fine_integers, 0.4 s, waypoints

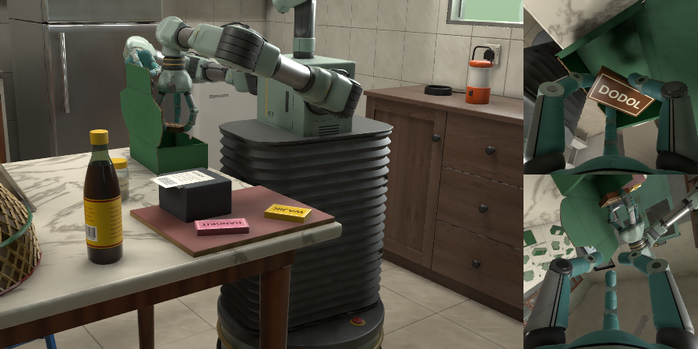R 429 -247 225, 23 95 -19, -49 29 82, 26, tips 0 -21 147, 18 10 147, -18 10 147. L 426 4 114, 0 1 -100, 100 6 0, 55, tips 0 36 146, 29 -17 146, -32 -18 146. Base. Camera 1027 1561 453, -47 -84 -27, -88 48 2
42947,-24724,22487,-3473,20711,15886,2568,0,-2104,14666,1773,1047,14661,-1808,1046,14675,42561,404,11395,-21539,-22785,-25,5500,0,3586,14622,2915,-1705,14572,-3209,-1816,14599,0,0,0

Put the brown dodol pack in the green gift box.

43013,-24595,22489,-3479,20715,15881,2585,0,-2097,14667,1800,1069,14673,-1831,1070,14687,42566,-1539,5038,-21845,-22572,4,4065,0,2724,14417,2361,-1311,14425,-2257,-997,14300,-13,-7,-1
